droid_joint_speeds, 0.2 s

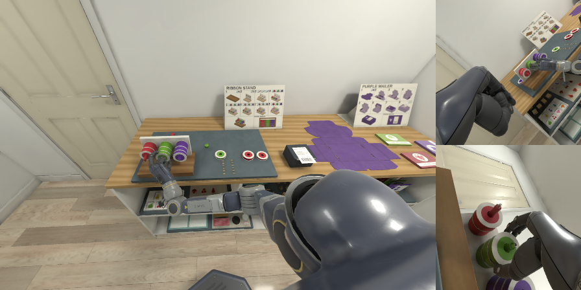R joints 19 37 -87 62 -90 -69 75, 638 -77 126, 87 -50 2, 34 62 70, 56, tips 15 9 124, 24 80 126, 6 80 126, -10 43 56, -22 42 51. L joints 69 66 -28 87 104 -103 -38, 438 344 348, 24 -35 -91, -52 74 -42, 0, tips 21 -44 80, 18 -47 124, 6 -44 74, -10 -40 66, -22 -39 60. Torso joints 585. Base. Head -33 42. Camera 103 -43 633, 62 -40 -67, -54 -84 0

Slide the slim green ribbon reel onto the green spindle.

[-0.05, -0.01, 0.02, -0.06, -0.03, -0.09, 0.12, 0.56, -0.003, -0.085, 0.009, 0.006, 0.043, 0.005, 0.000, 0.043, 0.011, 0.000, 0.000, 0.000, 0.000, 0.000, 0.000, 0.00, 0.00, 0.00, 0.00, 0.00, 0.00, 0.00, 1.00, 0.000, 0.000, 0.000, 0.000, 0.000, 0.000, 0.000, 0.000, 0.000, 0.000, 0.000, 0.000, 0.000, 0.000, 0.000, 0.000, 0.000, 0.000, 0.00, 0.00, 0.00]
